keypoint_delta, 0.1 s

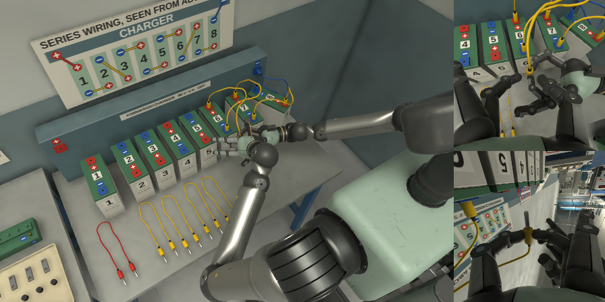R 66 957 712, -98 0 -21, 21 1 -98, 9, tips 0 -15 128, 23 87 141, 0 11 130, -23 77 145. L 77 916 686, -21 65 73, 97 2 25, 26, tips 0 22 145, 23 -103 129, 0 -21 147, -23 -103 129. Base. Camera 1918, 2 82 57, 100 -2 0

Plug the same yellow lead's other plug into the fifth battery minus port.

R501500500501500492497500510t500508496i500502499m500486491r500500500 L496506506508503499500504496t500500500i500500500m500501499r500500500 B500500500
